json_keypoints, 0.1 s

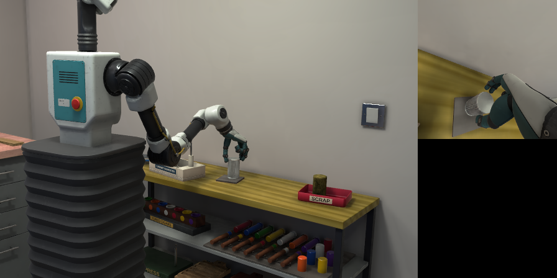R 574 -266 92, 0 0 -100, 88 -47 0, 63, tips 15 7 124, 24 86 126, 6 85 125, -10 40 66, -21 39 60. Base. Camera -1272 -1176 567, 86 48 -19, 49 -87 2
{"arm": {"points": [574.3, -266.4, 212.4, 537.7, -246.4, 92.5, 610.9, -285.7, 92.3], "thumb": [15.0, 7.4, 124.5], "index": [23.9, 86.0, 125.6], "middle": [6.3, 84.8, 125.2], "ring": [-9.8, 40.1, 66.0], "little": [-21.1, 38.7, 60.0]}, "base": [0.0, 0.0, 0.000]}

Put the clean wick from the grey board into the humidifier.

{"arm": {"points": [573.7, -266.0, 203.1, 540.8, -247.9, 83.1, 607.1, -283.5, 83.1], "thumb": [15.0, 11.4, 124.5], "index": [23.9, 81.9, 125.6], "middle": [6.3, 79.7, 125.2], "ring": [-9.9, 40.2, 66.0], "little": [-20.9, 38.6, 60.0]}}
